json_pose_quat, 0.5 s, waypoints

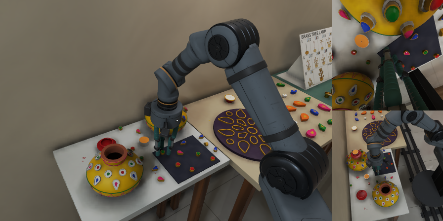R 576 -37 785, 1 0 -100, 10 -99 0, 30. Base. Camera 69 353 1426, 64 -49 -59, -56 -82 7
{"arm": {"position": [0.576, -0.037, 0.785], "rotation": [0.001, 0.999, 0.051, 0.004], "gripper": 0.030}, "base": [0.000, 0.000, 0.000]}

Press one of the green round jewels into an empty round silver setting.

{"arm": {"position": [0.575, -0.036, 0.785], "gripper": 0.000}}
